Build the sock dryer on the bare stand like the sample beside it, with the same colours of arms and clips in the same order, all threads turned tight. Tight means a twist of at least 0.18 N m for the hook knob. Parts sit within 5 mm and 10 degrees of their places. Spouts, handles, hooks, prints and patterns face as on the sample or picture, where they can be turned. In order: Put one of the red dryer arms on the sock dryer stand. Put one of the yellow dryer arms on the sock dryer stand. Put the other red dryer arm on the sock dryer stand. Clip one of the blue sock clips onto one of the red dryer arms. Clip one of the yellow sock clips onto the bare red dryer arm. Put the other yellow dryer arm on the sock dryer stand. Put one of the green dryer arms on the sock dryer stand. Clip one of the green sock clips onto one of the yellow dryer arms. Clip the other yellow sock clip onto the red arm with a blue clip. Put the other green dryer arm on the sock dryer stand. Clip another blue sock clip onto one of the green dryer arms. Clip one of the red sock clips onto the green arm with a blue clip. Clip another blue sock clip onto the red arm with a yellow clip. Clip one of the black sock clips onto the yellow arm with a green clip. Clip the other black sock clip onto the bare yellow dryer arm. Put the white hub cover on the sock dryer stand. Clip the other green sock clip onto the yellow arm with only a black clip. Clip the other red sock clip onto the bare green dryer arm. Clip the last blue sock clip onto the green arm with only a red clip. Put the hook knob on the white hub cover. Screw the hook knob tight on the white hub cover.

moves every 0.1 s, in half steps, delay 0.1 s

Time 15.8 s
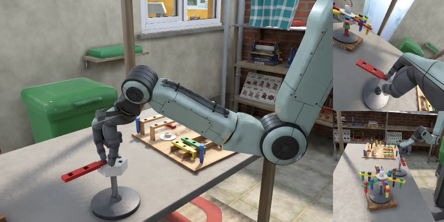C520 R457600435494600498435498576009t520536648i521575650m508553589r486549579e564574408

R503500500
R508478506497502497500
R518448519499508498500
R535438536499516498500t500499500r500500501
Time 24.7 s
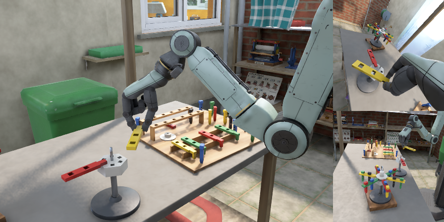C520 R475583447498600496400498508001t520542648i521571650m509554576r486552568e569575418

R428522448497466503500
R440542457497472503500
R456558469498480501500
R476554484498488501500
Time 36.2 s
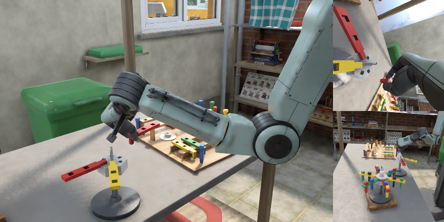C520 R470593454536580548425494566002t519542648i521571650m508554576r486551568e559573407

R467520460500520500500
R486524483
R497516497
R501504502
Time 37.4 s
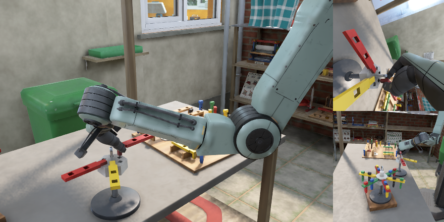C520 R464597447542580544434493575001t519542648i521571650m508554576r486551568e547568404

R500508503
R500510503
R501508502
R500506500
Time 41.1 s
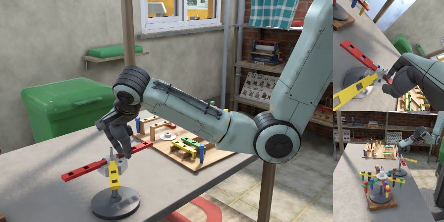C520 R467599444518597516437499578008t519536648i521575650m508552589r486548580e560573408

R502520499i499503501
R502518499
R502506499i499504501
R505492503497498497500t500499500i499505501
R521470519497494500500
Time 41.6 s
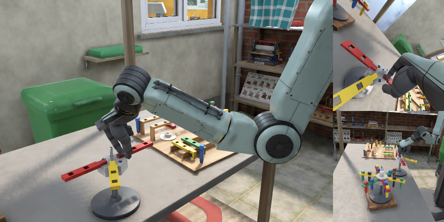C520 R468599443518597516437499578009t519536648i520577651m508552589r486548580e560573408

R542456538496490501500i500501500
R564470554494486505500i500499499
R575492565494482505500i500498499
R579508566494480505500
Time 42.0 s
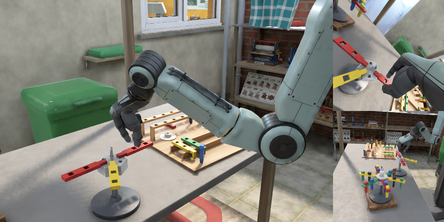C520 R478593453514598514430500571011t519535648i520578650m508552589r486548580e571576410

R577516566494480505500
R573518564494482505500
R569516560495484504500
R567516558495484504500
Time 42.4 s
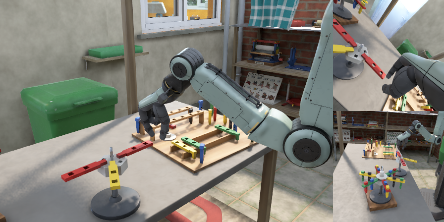C520 R493595465509599511421500561010t519535648i521577650m508552589r486548580e583578410

R566516557495484504500
R563518557494484502500
R563516557494484502500
R563518557494484502500
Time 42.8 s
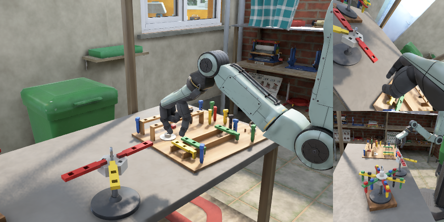C520 R510599479504600507413500549010t519535648i521577650m508552589r486548580e589578408

R565522558494484502500
R566526560494484502500
R562536555496484501500
R551548546496486501500
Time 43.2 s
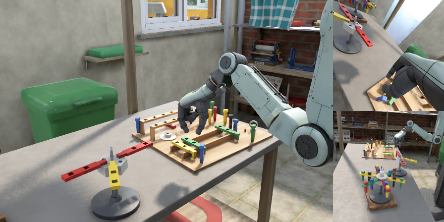C520 R522604490501600502408500539010t519535648i521577650m508552589r486548580e589578411

R533546530497492500500
R514534514499498498500
R504520502
R502508499
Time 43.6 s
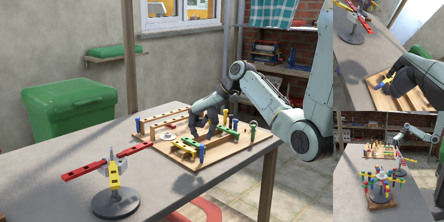C520 R530613497500600500405500532010t519535648i521577650m508552589r486548580e588578414

hold
hold
hold
R500510500
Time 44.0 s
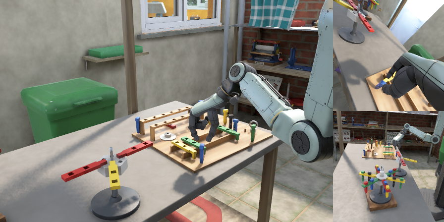C520 R531614497500600500405500533010t519535648i521577650m508552589r486548580e588578413

R500520500
R500524500500498500500
R500524500i500499500
R500522500t500503500i500496500
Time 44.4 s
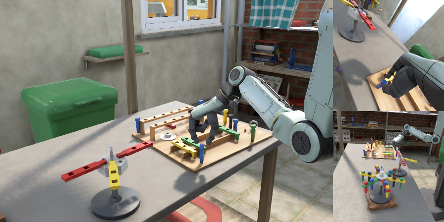C520 R531619497500600500405500532010t519535648i521577650m508552589r486548580e589578413

R500516500
R500508500t500503500i500496500
R500504500t500503500i500496500
Ri500496500
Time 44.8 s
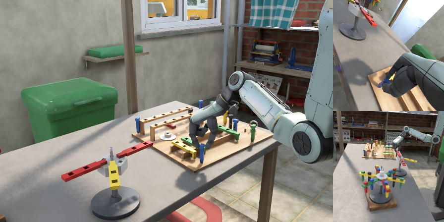C520 R531622497500600500405500532006t519538648i521573650m508552589r486548580e589578412

Rt500503500i500495500
Rt500499500i500499500
Rt501507498i501493497m500500498r500500498
R500498500t502515495i503486494m500500496r500500496
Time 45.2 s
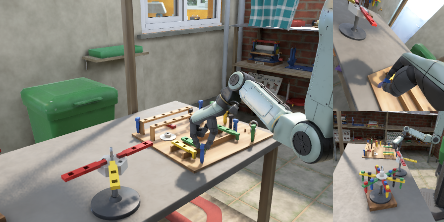C520 R531622497500600500405500532003t519539649i521570651m508552589r486548580e589578412

R500486500t502520494i503482493
R496470498500502500500t502519494m500500496r500500496
R484452490500506500500m500500496r500500497
R471436478500508500500m500500496r500500497
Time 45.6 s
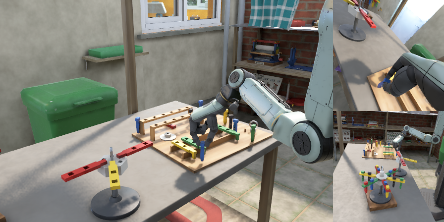C520 R530619497500600500405500532001t519541648i522569649m508552585r486548576e589578413

R455432465500512500500m500500496r500501497
R441434455500516500500m500500496r500501497
R433440452501518502500
R431444449500520503500m500500497r500501497
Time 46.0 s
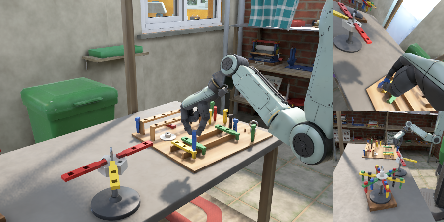C520 R521604490500600500409500541001t519541648i522569650m508553580r486549572e588578411

R431446449500520503500m500501497r500501497
R431446449500520503500
R431446449500520503500t503518494m500501498r500501498
R431446449498518501500
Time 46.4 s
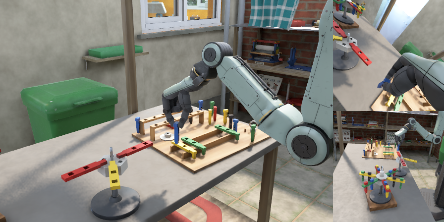C520 R503590477499600501418498557001t519541648i522569650m508554577r486550568e583578413

R429446450498518501500
R431448449501520502500
R428454446501520502500
R428466446498520501500
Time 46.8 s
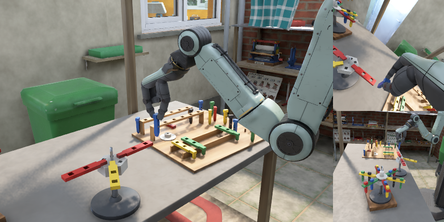C520 R489579468498600502426497567001t519541648i522569650m508554576r486551567e574576416

R437498453498516501500
R452530465500512500500
R475540482
R493532495500502503500
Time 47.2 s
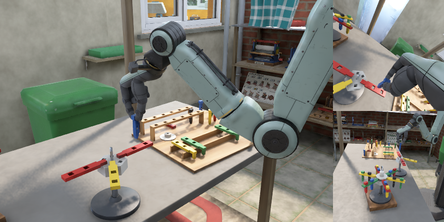C520 R475579457499600502436497576001t519541648i522569650m508554576r486551567e564574414

R502518499
R503506500500500500500
R500500500
hold
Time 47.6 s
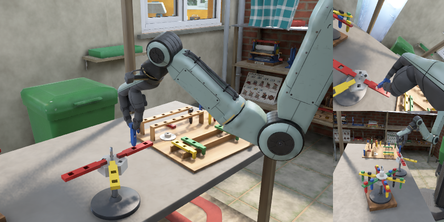C520 R474583457498600502436497577001t519541648i522569650m508554576r486551567e566575413

hold
hold
R500504503497502500500
R498508504496504498500
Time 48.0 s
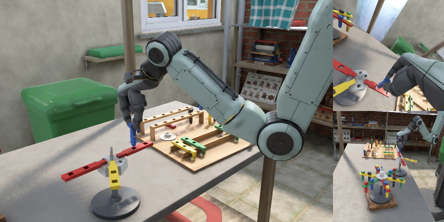C520 R474583457498600502436497577001t519541648i522569650m508554576r486551567e566575413

R497514503
R498520501499502498500
R500526500
R502530499
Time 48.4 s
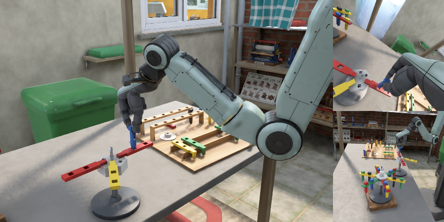C520 R473586457499600500438500579001t519541648i522569650m508554576r486551567e566575414

R502540499
R502548499
R502544499
R502534499t503513496i502487496r500501500
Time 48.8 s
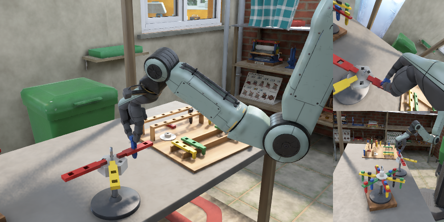C520 R474595457500600500438500579001t519541648i522569650m508554576r486551567e570576412

R503522497t501505499i501496499r500501500
R502510499t500499500i500500499r500499500
R500504500i500500499r500499500
Rt500499500i500501500
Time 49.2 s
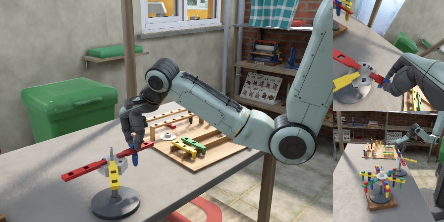C520 R474600457499600500438499579003t519540648i522570650m508554576r486552567e572576411

hold
Rt500498499i499503500
Rt500497500i499503500
R500496500i499504500
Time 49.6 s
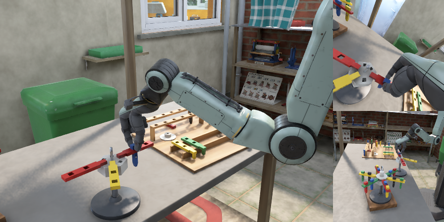C520 R474600457499600500438499579005t519538648i522572650m508554576r486551567e572576411

R501482502t501499500i500502500
R506470510t500498500i499504500m500500502r500499504
R518462534500504500500t500496500i499505500m500499508r500499506
R532464560499510498500t500496501m500499506r500500508
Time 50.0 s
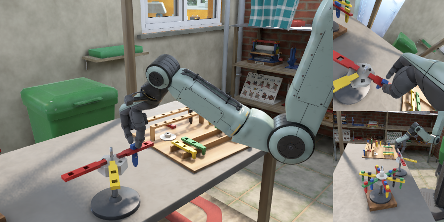C520 R475596458499600500439499579010t519536648i521576650m508554577r486550569e571576413

R544478578499514498500m500499509r500499507
R549496587500514500500i500501500m500500506r500499506
R550504591502514499500m500500506
R550508591502514499500r500499502
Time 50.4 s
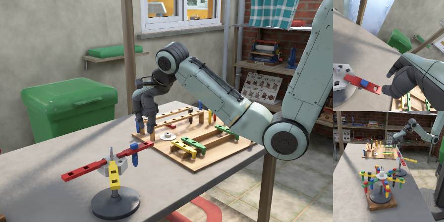C520 R483592473499600499446500584015t519532649i520580650m508552586r486549577e571576416

R551510588502514499500m500500502r500500501
R551510588502514499500
R549510589501514502500
R549510589503516500500
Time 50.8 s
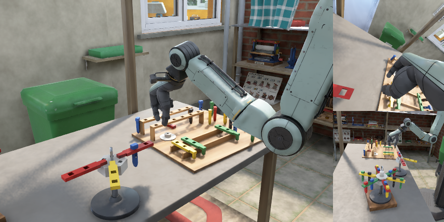C520 R495594493500600499455501589015t519532649i520581650m508552589r486548579e573575420

R549510589502516499500
R548508588502514499500
R549508589503514500500
R551510588502514499500
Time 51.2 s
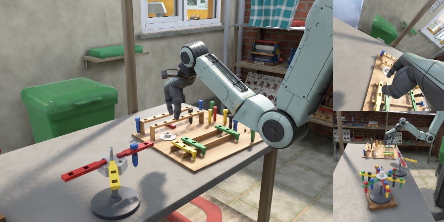C520 R507596513500600499465501594015t519532649i520581650m508552589r486549579e573574427

R551510588502514499500
R549510589502514499500
R549508589503516500500
R549508589503516500500
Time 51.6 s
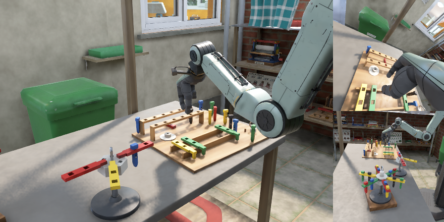C520 R518599533500600499475501597015t519532649i520581650m508552589r486549579e572571437

R548510588502514499500
R548510588502514499500
R549510589503514500500
R549508589503514500500
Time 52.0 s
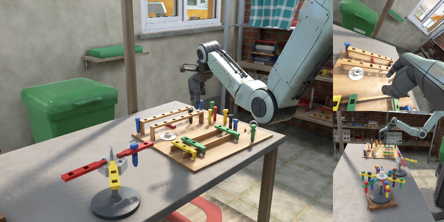C520 R530601553500600499487501599015t519532649i520581650m508552589r486549579e572567449

R549508589502514499500
R549512589502516499500
R548516588503516500500
R543522582503512500500
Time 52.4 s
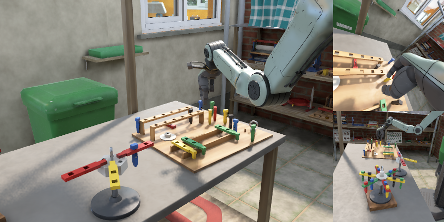C520 R542603573500600499498501600015t519532649i520581650m508552589r486549579e573559463

R535534567502510499500
R528540552502510499500
R512536529
R502528512
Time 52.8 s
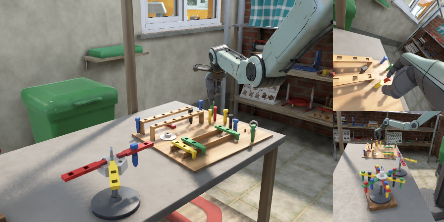C520 R551611589500600499507501600015t519532649i520581650m508552589r486549579e574547476

R498516501
R497504500503500500500
hold
R499500498
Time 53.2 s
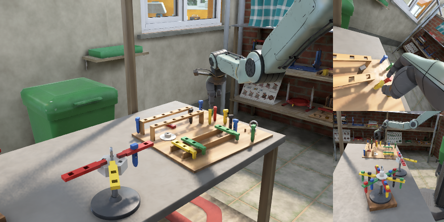C520 R551614590500600500507500600015t519532649i520581650m508552589r486549579e574547477

hold
hold
hold
R500502500
R499510498
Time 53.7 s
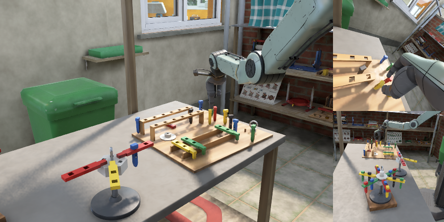C520 R551614590500600500507500600015t519532649i520581650m508552589r486549579e574548476

R499518498500498500500
R499524498
R500524500t501502500
R499522498t500506500i500496500
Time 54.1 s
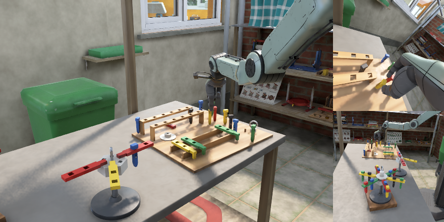C520 R551618590500600500506500600015t519532649i520581650m508552589r486549579e574547477

R500516500
R500508500t500505500
R500504500t500505500i500496500
Ri500496500
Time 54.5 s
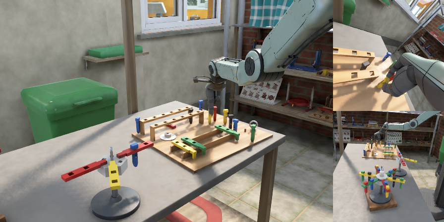C520 R551621590500600500506500600008t519538649i521577650m508552589r486549579e574546477

Rt501504499i501496499
Rt501511496i502489496m500500497r500500497
Rt502518494i503482494m500500496
Rt502519493i503482494r500500496
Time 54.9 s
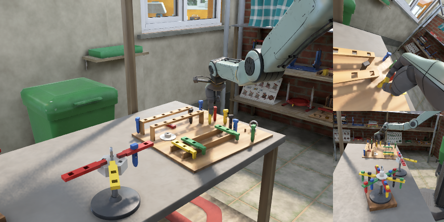C520 R551622590500600500506500600005t519539649i521576649m508553588r486549578e574546477

Rt502519493i503482494m500500496r500500497
R500490500m500500496r500500497
R499478498m500500496r500500497
R494466487500496500500t502518494m500500496r500501497
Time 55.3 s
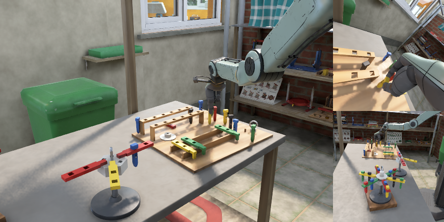C520 R551621590500600500506500600004t519540648i522575649m508553583r486549574e574547477

R486458470500488497500
R480454457500484497500m500500496r500501497
R474458444500480497500
R466466429499476496500t503518494m500501497r500501497
